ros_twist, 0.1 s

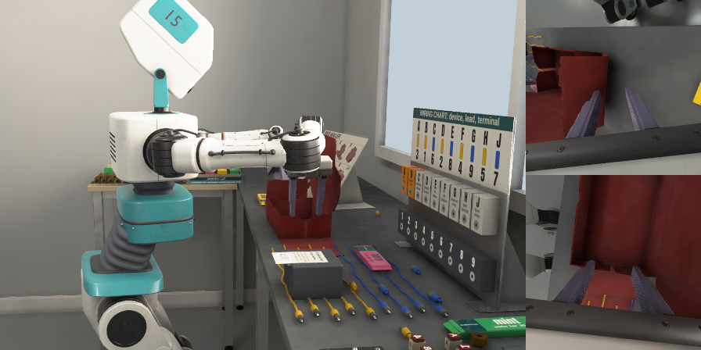R 463 -110 88, 6 20 -98, 98 -20 2, 68. L 527 213 66, -14 -61 -78, -6 79 -60, 45. Base. Camera -186 -1462 444, 35 92 -16, 94 -35 1

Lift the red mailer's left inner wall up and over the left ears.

right_twist: {linear: {x: 0.000, y: 0.000, z: 0.000}, angular: {x: 0.00, y: 0.00, z: 0.00}}
right_gripper: {position: 0.071}
left_twist: {linear: {x: -0.019, y: -0.155, z: 0.050}, angular: {x: -0.17, y: -0.30, z: -0.45}}
left_gripper: {position: 0.049}
cmd_vel: {linear: {x: 0.000, y: 0.000}, angular: {z: 0.00}}
